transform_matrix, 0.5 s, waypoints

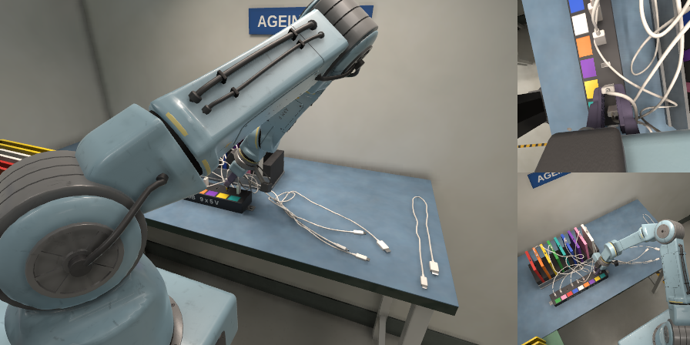R 566 110 871, 0 57 -82, 100 0 0, 15. Camera -77 -248 1271, 82 34 -45, 38 -92 0
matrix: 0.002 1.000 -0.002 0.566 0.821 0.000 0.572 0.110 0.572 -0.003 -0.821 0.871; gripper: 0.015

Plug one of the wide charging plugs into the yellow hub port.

matrix: 0.004 1.000 0.002 0.566 0.819 -0.004 0.574 0.109 0.574 0.000 -0.819 0.859; gripper: 0.000
